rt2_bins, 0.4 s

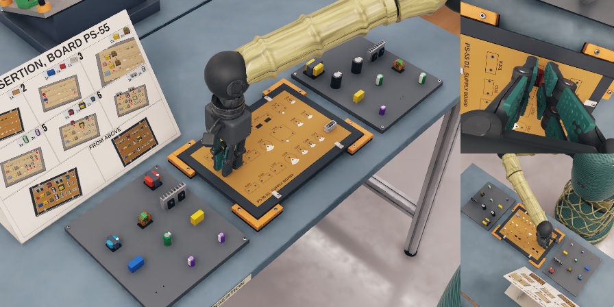R 686 111 55, 0 0 -100, 100 9 0, 11. Camera -68 724 1102, 53 -44 -72, -63 -77 0

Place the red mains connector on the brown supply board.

0 128 128 122 128 128 128 254
